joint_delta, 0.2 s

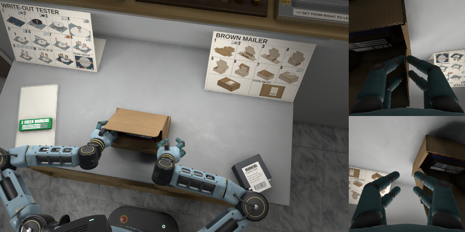R joints 92 51 -82 136 -120 92 160, 454 -135 993, 62 -1 -78, -16 98 -14, 28, tips 19 -22 131, 19 22 131, -19 22 131, -19 -22 131. L joints 91 53 -95 135 -140 79 168, 496 135 956, 74 -4 -67, 13 99 9, 0, tips 19 6 130, 19 -9 131, -19 -6 131, -19 9 131. Torso joints 631. Base. Camera 169 -214 2165, 33 7 -94, 17 -98 -2

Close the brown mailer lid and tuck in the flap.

R510553599365750471422501t500499500i500501500m500500500r500500500 L500498498495501500493500t500498499i500510496m500504498r500487495 B500500500
